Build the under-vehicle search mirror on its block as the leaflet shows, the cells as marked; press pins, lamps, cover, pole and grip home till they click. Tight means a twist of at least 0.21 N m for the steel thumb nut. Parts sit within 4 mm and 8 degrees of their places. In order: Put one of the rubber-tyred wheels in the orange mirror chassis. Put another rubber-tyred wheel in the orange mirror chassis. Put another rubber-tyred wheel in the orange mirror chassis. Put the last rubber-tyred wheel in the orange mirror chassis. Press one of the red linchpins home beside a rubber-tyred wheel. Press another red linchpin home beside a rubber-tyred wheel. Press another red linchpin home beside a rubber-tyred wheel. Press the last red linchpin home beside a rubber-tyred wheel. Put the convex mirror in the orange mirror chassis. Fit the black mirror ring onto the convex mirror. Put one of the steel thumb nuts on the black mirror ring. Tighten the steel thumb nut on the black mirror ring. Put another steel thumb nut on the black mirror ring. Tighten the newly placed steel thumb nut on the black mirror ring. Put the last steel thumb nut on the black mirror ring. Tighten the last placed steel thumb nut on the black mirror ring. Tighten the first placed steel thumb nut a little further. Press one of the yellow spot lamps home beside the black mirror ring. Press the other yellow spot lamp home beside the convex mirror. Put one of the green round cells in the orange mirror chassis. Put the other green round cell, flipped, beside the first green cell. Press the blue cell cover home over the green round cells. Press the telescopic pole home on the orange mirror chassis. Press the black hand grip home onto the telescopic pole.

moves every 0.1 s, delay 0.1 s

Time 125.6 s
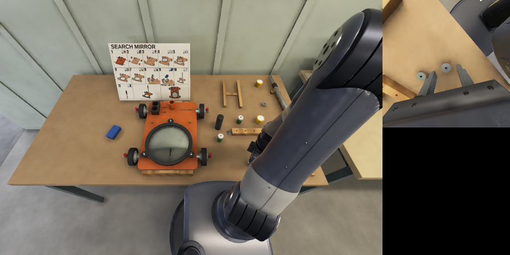C557 R568674313500600499452499412050e558534294 E500557

R500516500
R500509500
hold
hold
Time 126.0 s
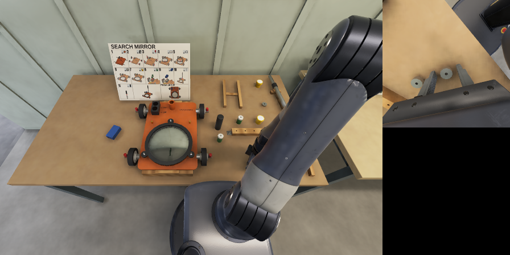C557 R568681313500600499452499412050e562539302 E500557

R500500500500500500460
hold
hold
hold
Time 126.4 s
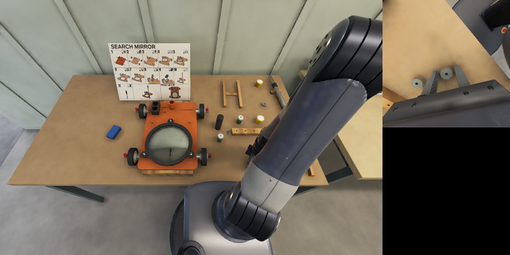C557 R568681313500600499452499412036e562539302 E500557

hold
hold
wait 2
R494487500501494500500
R486474500501486500500
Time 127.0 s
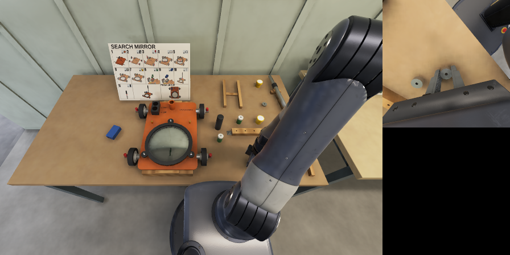C557 R568681313500600499452499412026e562539302 E500557

R475473500500476500500
R468478501500467501500
R465481502500463501500
R464482502500463501500
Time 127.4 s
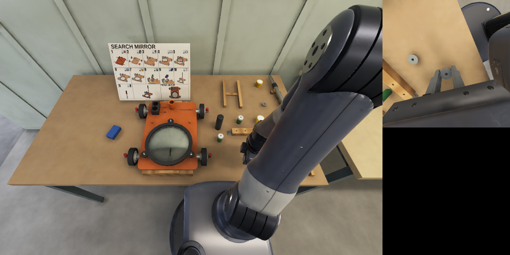C557 R558670313500600500484500401026e550531290 E500557

R463484502500463501500
R463486502500462501500
R464487502500462501500
R464487502500463501500
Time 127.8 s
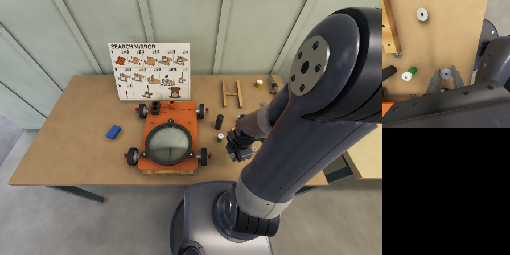C557 R543663314501600500539499408026e540527279 E500557

R464488503500463501500
R464489503499463501500
R463490502499462501500
R463490502500462501500
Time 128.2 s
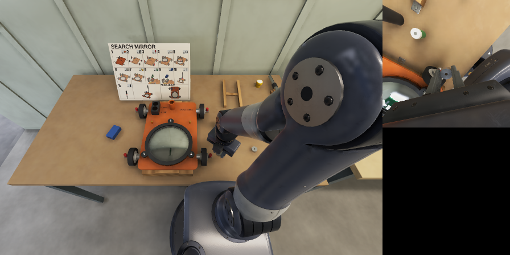C557 R528657315501600499582499443026e536526273 E500557

R463491502500462501500
R464493503500464501500
R467496503499466501500
R470499502499469501500
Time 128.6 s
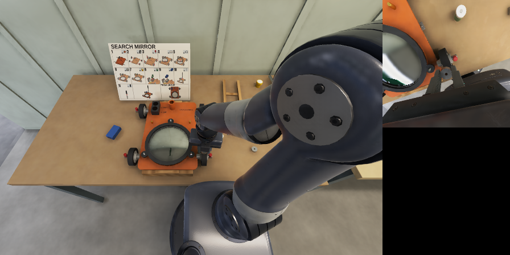C557 R512653316501600500600499496026e533526272 E500557

R477503502500476501500
R483506501500483501500
R492505500500491500500
R497502501500497500500
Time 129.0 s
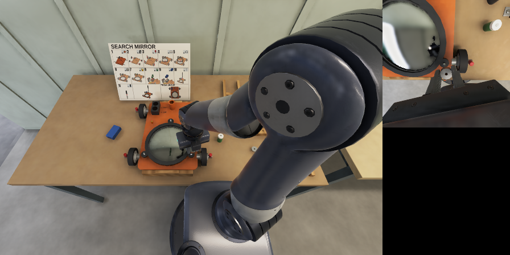C557 R501654316501600499594500533026e529527275 E500557

R500500501
hold
hold
hold
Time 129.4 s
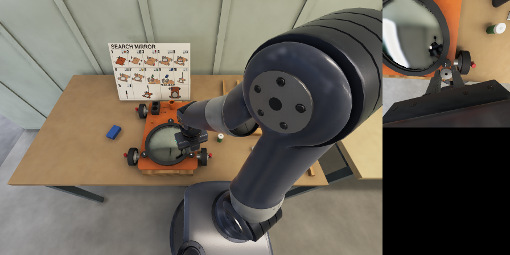C557 R501654317501600499594500535026e528527276 E500557

R500511500
R500520501501500500500
R501520501
R501514500
R501507499
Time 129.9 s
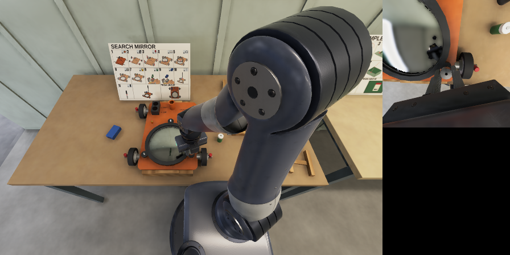C557 R501660317501600500594499535026e525529282 E500557

hold
R500500500
hold
R500501500
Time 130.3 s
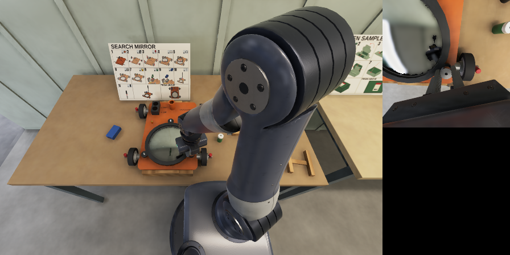C557 R501662317501600500594499535025e524529283 E500557

R500504500
R501506500
R501504500
R501503500500504500500
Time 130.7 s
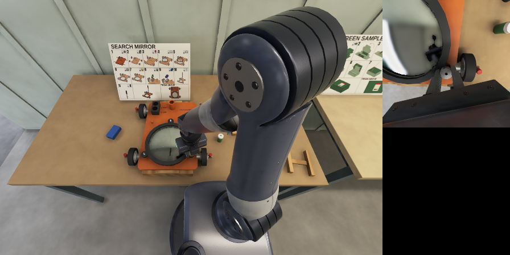C557 R501663317501600500594499535025e523530284 E500557

R501503500500523500500
R501503500500544500500
R501503500500553500500
R501503500500555500500
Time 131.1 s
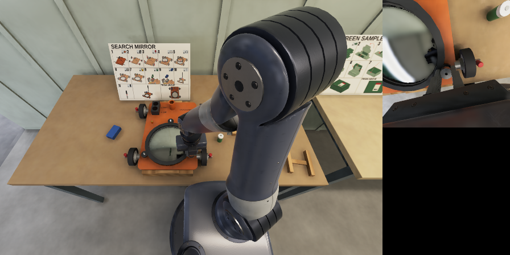C557 R501663317501600499600499502025e523530284 E500557

R501503500500556499500
R501503500500556499500
R501503500500556499500
R501503500500556499500
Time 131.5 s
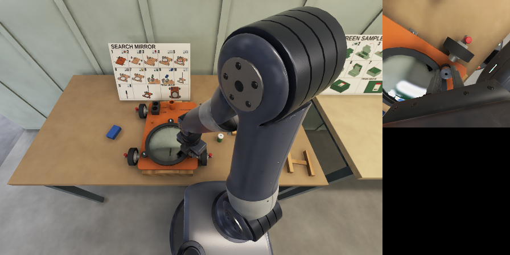C557 R501663317501600499570499429025e523530284 E500557

R501503500500555499500
R501503500500555499500
R501503500500556499500
R501503500500556499500
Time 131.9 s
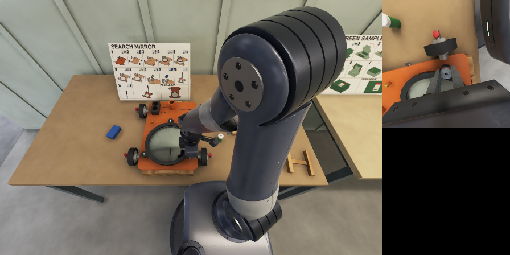C557 R501663317501600499494499400025e523530284 E500557

R501503500500556500500
R501503500500556500500
R501503500500556499500
R501503500500555499500
